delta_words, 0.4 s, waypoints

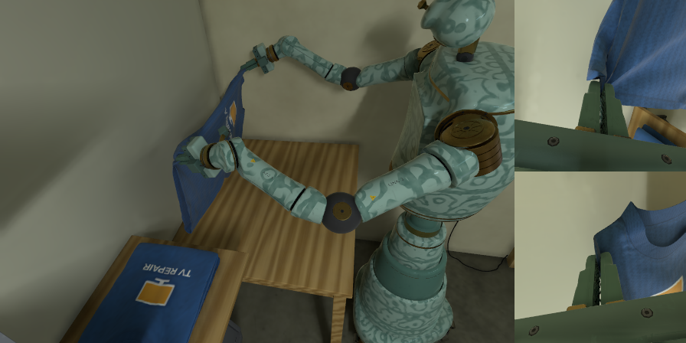R -124 543 1331, -93 37 7, 37 93 -6, 4. L -285 541 723, -80 36 48, 36 93 -9, 4. Base. Camera 1042, -8 64 76, 99 12 0

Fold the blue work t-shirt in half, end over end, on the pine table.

R right 29 down 48 near 6 tipnear 1 tipright 2 open 1 L right 29 down 47 near 9 tipnear 1 tipright 2 open 2 B500500500
